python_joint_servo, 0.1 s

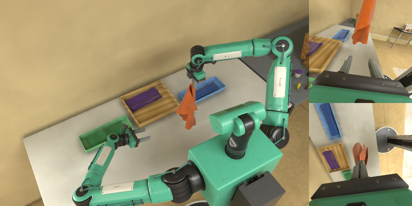R joints 136 29 -119 104 -52 80 -29, 522 -117 454, 0 -1 -100, -100 0 0, 2. L joints 59 65 -81 104 151 -46 -93, 522 189 197, 1 -95 -32, -100 -2 1, 51. Torso joints 754. Base. Camera -326 536 1566, 58 -28 -77, -46 -89 -2
right.servo_j([2.376, 0.508, -2.070, 1.812, -0.914, 1.403, -0.501])
right.gripper.move(0.002)
left.servo_j([1.027, 1.126, -1.413, 1.815, 2.635, -0.807, -1.626])
left.gripper.move(0.051)
torso.move(0.754)
base.move(0.000, 0.000, 0.000)

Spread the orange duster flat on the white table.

right.servo_j([2.387, 0.503, -2.081, 1.811, -0.908, 1.402, -0.510])
right.gripper.move(0.000)
left.servo_j([0.989, 1.121, -1.371, 1.811, 2.621, -0.816, -1.635])
